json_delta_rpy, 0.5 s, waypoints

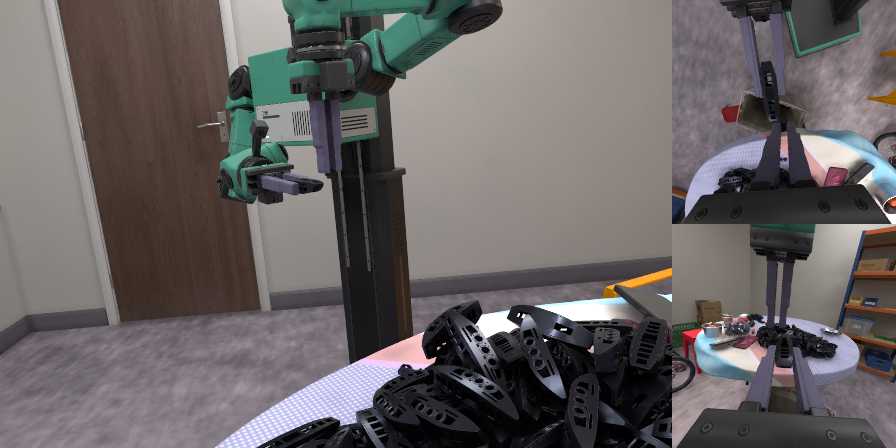R 378 324 188, 21 98 -5, 98 -21 1, 23. L 374 384 222, 0 -2 -100, -98 21 -1, 8. Camera 884 926 296, -67 -71 -21, -71 70 -10

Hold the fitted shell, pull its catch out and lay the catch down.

{"right": {"position": {"x": -0.1, "y": -0.1, "z": -0.5}, "rotation": {"roll": 0.1, "pitch": 0.4, "yaw": 0.4}, "grip": 0.00}, "left": {"position": {"x": -15.0, "y": 98.9, "z": -70.0}, "rotation": {"roll": 0.7, "pitch": -0.1, "yaw": 0.0}, "grip": 0.00}}
